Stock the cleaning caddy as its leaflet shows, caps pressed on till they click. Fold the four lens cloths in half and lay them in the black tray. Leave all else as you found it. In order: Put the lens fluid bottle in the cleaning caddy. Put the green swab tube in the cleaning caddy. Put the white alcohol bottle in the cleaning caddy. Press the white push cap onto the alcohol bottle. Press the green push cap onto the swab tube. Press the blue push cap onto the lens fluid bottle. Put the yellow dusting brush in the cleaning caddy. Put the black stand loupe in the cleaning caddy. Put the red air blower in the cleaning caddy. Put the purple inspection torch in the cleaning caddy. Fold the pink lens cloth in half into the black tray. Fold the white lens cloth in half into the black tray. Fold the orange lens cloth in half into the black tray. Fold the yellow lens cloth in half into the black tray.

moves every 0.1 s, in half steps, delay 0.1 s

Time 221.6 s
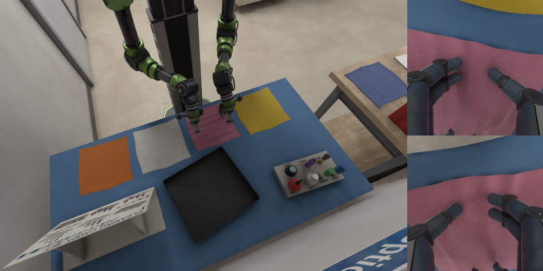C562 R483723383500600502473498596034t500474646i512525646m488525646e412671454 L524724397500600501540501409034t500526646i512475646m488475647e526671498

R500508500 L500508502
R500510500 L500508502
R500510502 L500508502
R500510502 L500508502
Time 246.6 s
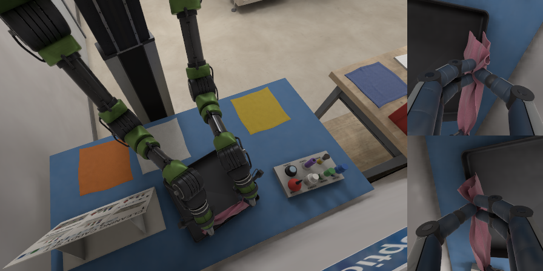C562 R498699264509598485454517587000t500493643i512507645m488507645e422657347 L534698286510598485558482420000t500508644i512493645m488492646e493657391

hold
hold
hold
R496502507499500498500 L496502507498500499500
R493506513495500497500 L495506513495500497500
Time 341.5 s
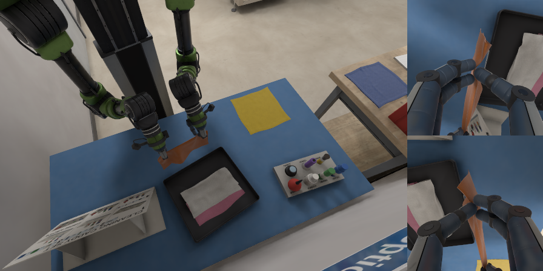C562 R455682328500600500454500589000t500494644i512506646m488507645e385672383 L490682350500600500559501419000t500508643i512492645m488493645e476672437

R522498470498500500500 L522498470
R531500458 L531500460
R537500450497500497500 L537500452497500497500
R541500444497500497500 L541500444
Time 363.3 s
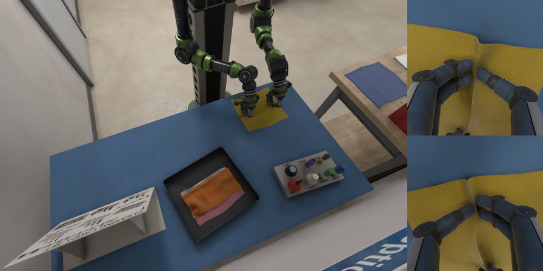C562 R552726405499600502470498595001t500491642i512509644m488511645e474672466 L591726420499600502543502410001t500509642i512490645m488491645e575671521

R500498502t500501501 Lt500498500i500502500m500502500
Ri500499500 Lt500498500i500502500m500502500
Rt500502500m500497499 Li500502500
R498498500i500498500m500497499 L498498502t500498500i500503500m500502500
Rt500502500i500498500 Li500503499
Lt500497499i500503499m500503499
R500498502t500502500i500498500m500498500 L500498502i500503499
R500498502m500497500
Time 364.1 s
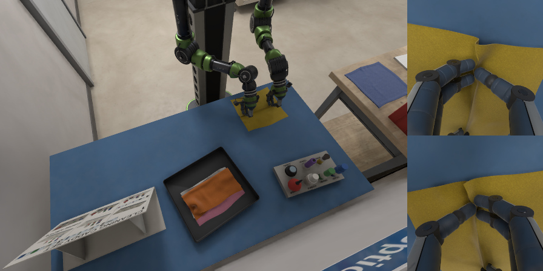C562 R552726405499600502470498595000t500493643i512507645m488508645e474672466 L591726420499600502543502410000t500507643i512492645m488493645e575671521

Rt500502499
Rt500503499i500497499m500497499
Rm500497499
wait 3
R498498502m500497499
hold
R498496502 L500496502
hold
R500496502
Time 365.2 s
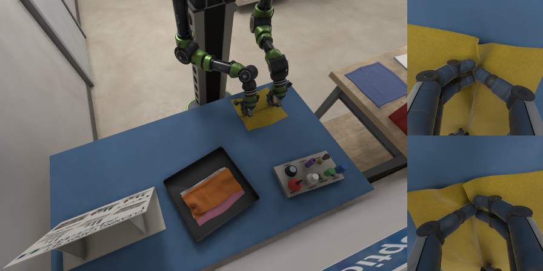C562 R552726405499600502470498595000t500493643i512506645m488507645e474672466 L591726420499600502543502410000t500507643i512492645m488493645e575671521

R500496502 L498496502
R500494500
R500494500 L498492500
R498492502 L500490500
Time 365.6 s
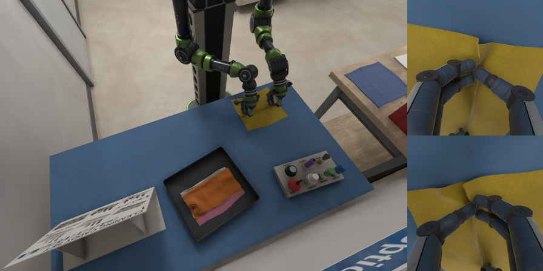C562 R553725405499600502470498595000t500493643i512506645m488507645e474672466 L591725420499600502543502410000t500507643i512492645m488493645e575671521

R498490502 L500488500
R498486502 L500486502t500497499
R500484502 L500484502
R500480502 L500480502
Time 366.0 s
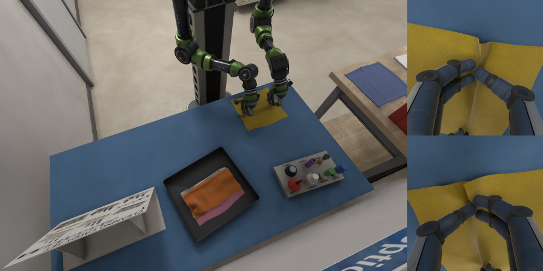C562 R552723405499600502470498595000t500493643i512506645m488507645e474672466 L591723420499600502543502410000t500507643i512492645m488493645e575671521

R500476502 L500478502i500503499
R500474502 L498474502
R498472502 L498472502
R500472500 L498472502m500503499
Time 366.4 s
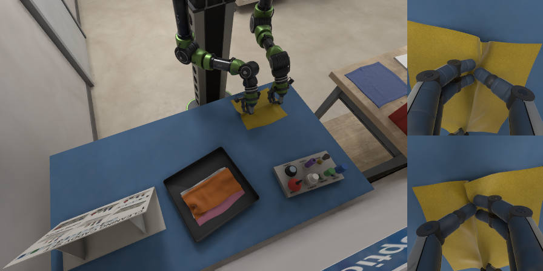C562 R552719405499600502470498595000t500493643i512506645m488507645e474672466 L591719420499600502543502410000t500507643i512492645m488493645e575671521

R498470500 L500470502
R500470500 L500470500
R500470502 L500470500
R500474502 L500472502
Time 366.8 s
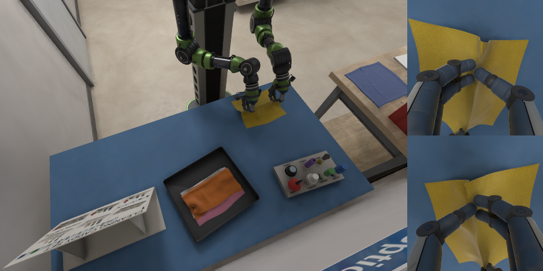C562 R552714405499600502470498595000t500493643i512506645m488507645e475672465 L591714420499600502543502410000t500507643i512492645m488493645e575671520

R498476502 L500476502
R498480502 L500480502
R498486502
L498494502
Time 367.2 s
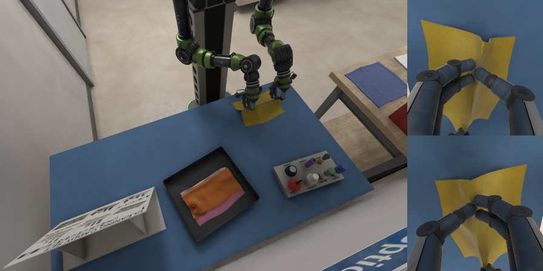C562 R552710405499600502470498595000t500493643i512506645m488507645e476672465 L591711420499600502543502410000t500507643i512492645m488493645e575671519

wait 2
L500498502
hold
R500496502 L500494502
R500488502 L500488502
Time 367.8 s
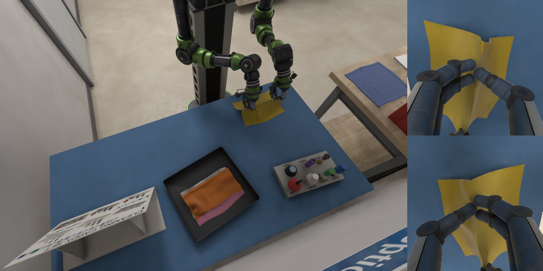C562 R552710405499600502470498595000t500493643i512506645m488507645e476672465 L591710420499600502543502410000t500507643i512492645m488493645e575671519

R498478502 L498478502
R498468502 L498468502498500500500
R498462502498498500500 L498462502
R498458502 L500458502
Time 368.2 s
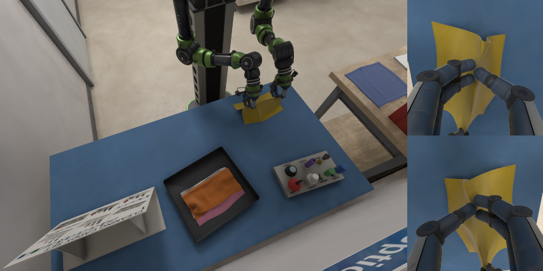C562 R552706405499600502470498595000t500493643i512506645m488507645e476672465 L591706420499600501543502410000t500507643i512492645m488493645e575671519

R498458502 L498458502498500500500
R498458500498500500500 L498458502
R494460499 L494458501
R492458499 L492456501
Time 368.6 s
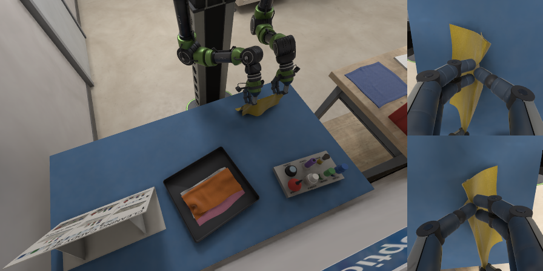C562 R552699405500600501469499595000t500493643i512506645m488507645e477672464 L591700420500600501543501410000t500507643i512492645m488493645e575672517

R488458498500498500500 L488458500500498500500
R484458498 L484458500
R480460495500496500500 L480460499500496500500
R478462495 L478460499500496500500
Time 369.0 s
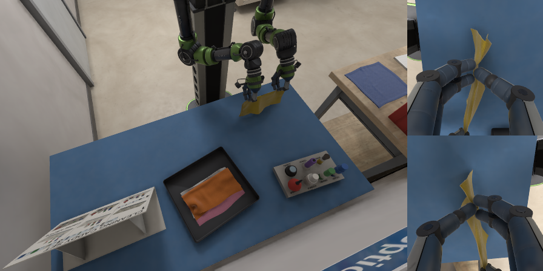C562 R550692404500600501468499595000t500493643i512506645m488507645e479672463 L588692420500600500544501410000t500507643i512492645m488493645e576672514

R478462495500496500500 L476462499500496500500
R478462495 L476462501
R478462495500496500500 L476462499500496500500
R478462495 L476460499
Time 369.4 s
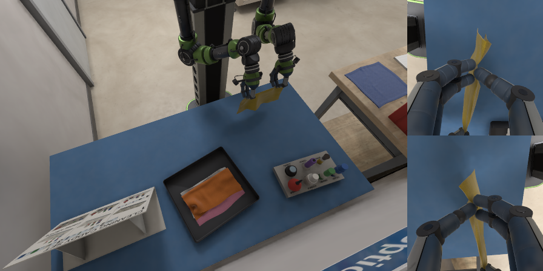C562 R547686403500600501466499594000t500493643i512506645m488507645e479672463 L585686420500600500546500411000t500507643i512492645m488493645e576672511

R480466495 L480466499
R482470496500498500500 L482470500500498500500
R488480498 L488480500
R494488499
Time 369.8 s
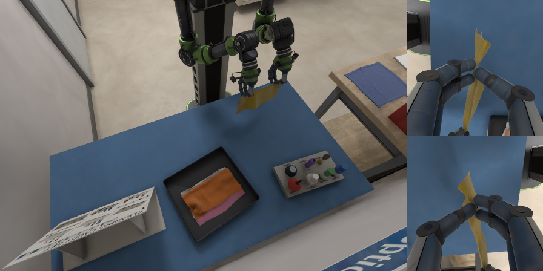C562 R543680402500600501465499594000t500493643i512506645m488507645e480672462 L581680419500600500548500412000t500507643i512492645m488493645e576672506

hold
hold
hold
hold
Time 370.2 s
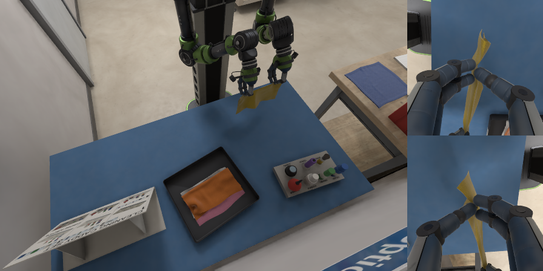C562 R543680402500600501465499594000t500493643i512506645m488507645e480672462 L581680419500600500548500412000t500507643i512492645m488493645e576672506

hold
hold
hold
B500498500
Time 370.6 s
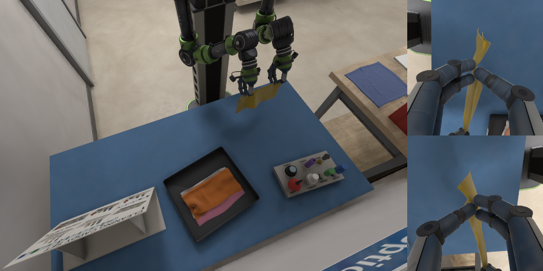C562 R543680402500600501465499594000t500493643i512506645m488507645e480672462 L581680419500600500548500412000t500507643i512492645m488493645e576672506

B501493501
L498498502 B503485502
B504476503
B506468504
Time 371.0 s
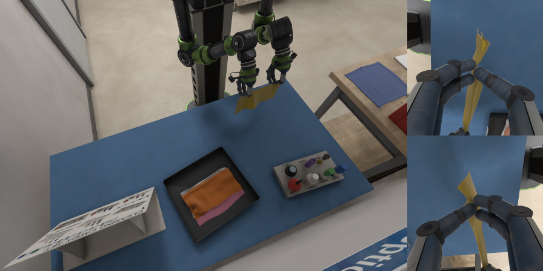C562 R540679399499600500464499593000t500493643i512506645m488507645e475672458 L577680417499600500548500412000t500507643i512492645m488493645e571672503

B507460505
B508454506
B509448507
B510444507
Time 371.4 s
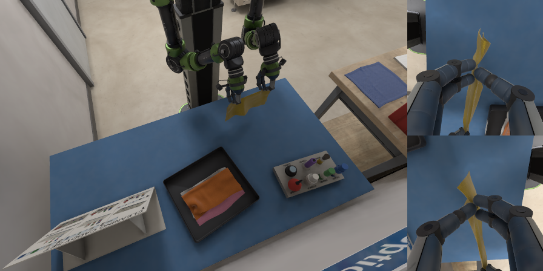C562 R525680388500600501462499593000t500493643i512506645m488507645e460672446 L562679406500600500550500413000t500507643i512492645m488493645e554672493

B511439508
B511436508
B512433509
B512432509
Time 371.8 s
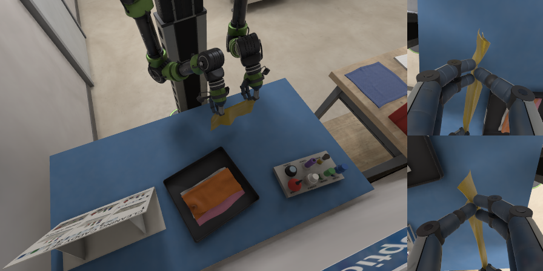C562 R505680372500600501460499592000t500493643i512506645m488507645e439672429 L541679391500600500552501414000t500507643i512492645m488493645e532672478

B512431509
B512432509
B512433509
B511436508
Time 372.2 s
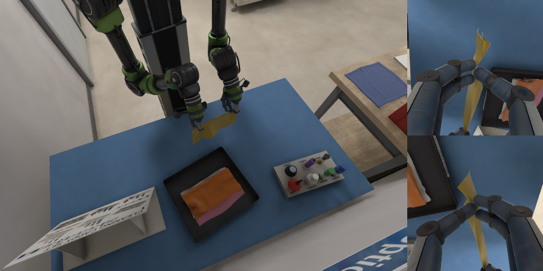C562 R486680357500600501458499591000t500493643i512506645m488507645e421672414 L522679376500600500554500416000t500507643i512492645m488493645e514672465

R500498502498500500500 B511439507
R499498504 B510444507
B509449507
B508455506
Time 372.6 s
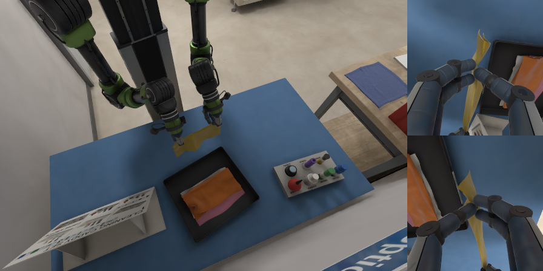C562 R465680339500600500456500590000t500493643i512506645m488507645e397672393 L501679360500600501556501417000t500507643i512492645m488493645e488672446

B507461505
B505468504
B504476503
B503485502
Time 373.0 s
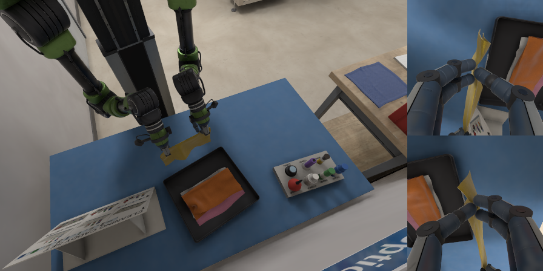C562 R456680331500600500455500589000t500493643i512506645m488507645e388672385 L492679352500600501557501418000t500507643i512492645m488493645e479672439

B501493501
hold
hold
hold
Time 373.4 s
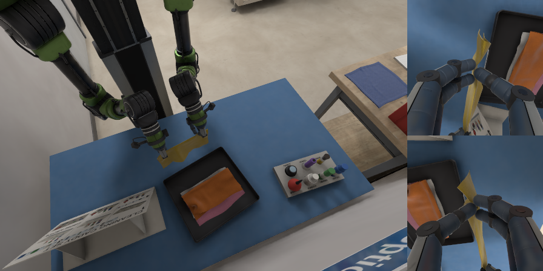C562 R455680330500600500454500589000t500493643i512506645m488507645e385672382 L490679351500600500557500418000t500507643i512492645m488493645e475672437

hold
hold
hold
hold
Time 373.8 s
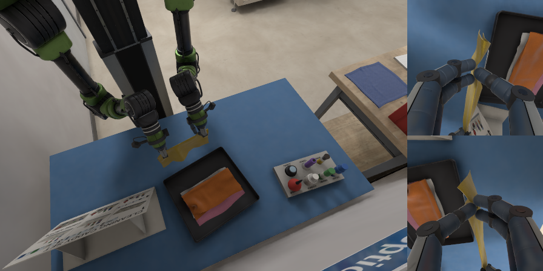C562 R454680329500600500454500589000t500493643i512506645m488507645e385672382 L490679351500600500557501418000t500507643i512492645m488493645e475672436

hold
hold
hold
hold
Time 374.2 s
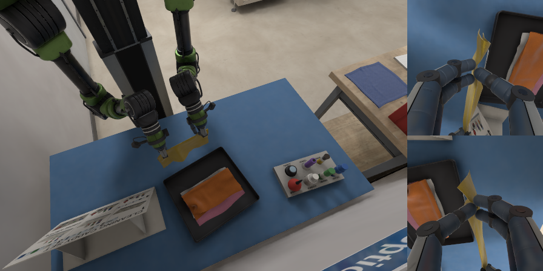C562 R455680329500600500454500589000t500493643i512506645m488507645e385672382 L490679351500600500557500418000t500507643i512492645m488493645e475672436

hold
hold
R503498497 L502498499
R506498491 L506498491
R513498481498500500500 L513500481498500500500
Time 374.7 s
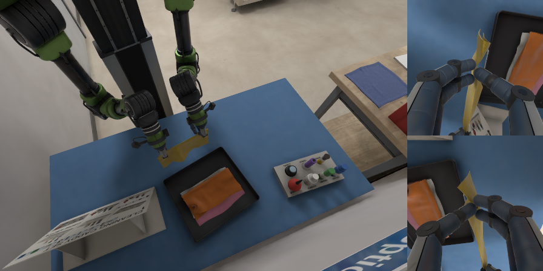C562 R455679329500600500454500589000t500493643i512506645m488507645e386672381 L490679350500600500557500418000t500507643i512492645m488493645e475672436

R519500472 L520500470
R528500460497500497500 L528500460497500497500
R535500451 L535498451
R538498445497500497500 L538498447497498497500
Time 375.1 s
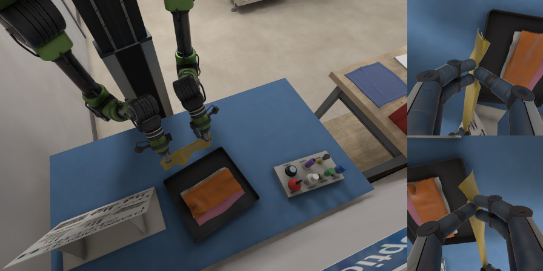C562 R459680322501600499454501589000t500493643i512506645m488507645e390671378 L495680344501600499557499418000t500507643i512492645m488493645e476671430

R539498442 L538498445497498497500
R539498442497498497500 L540498444
R539498444497498497500 L541498442497500497500
R540498444 L541498442495500497500
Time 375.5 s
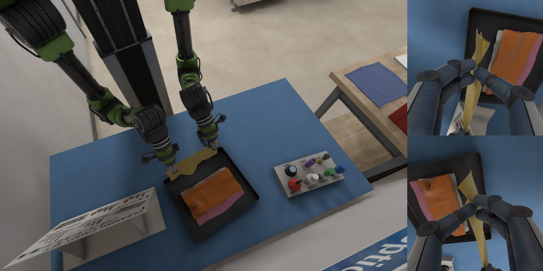C562 R467680312502600497454503589000t500493643i512506645m488507645e397669372 L502680333502600498558497418000t500507643i512492645m488493645e478670421

R540498444495500497500 L539498444
R541498442 L539500444494498499500
R539498442 L539498444
R539498442497500497500 L539498444497500497500
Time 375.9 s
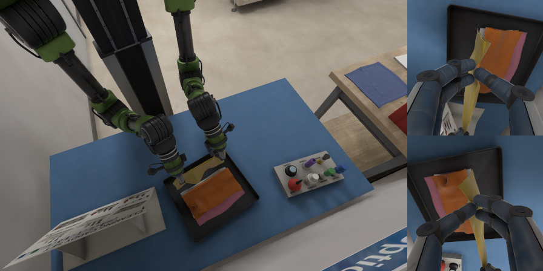C562 R474680302503600496454505588000t500493643i512506645m488507645e404667366 L509680323503600495558495419000t500507643i512492645m488493645e481667414

R539498444497500497500 L540498444497500497500
R538500447495500497500 L538500447495500497500
R535502451 L535502451
R529506458 L529506458
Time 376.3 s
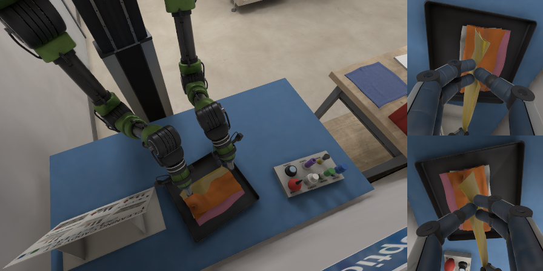C562 R481680292504600494454507588000t500493643i512506645m488507645e410664360 L516680313504600493558492419000t500507643i512492645m488493645e484665406

R523508464497500497500 L523508466497498497500
R520512470 L519512472
R517514473495498497500 L516514475495500497500
R514516475 L516516475
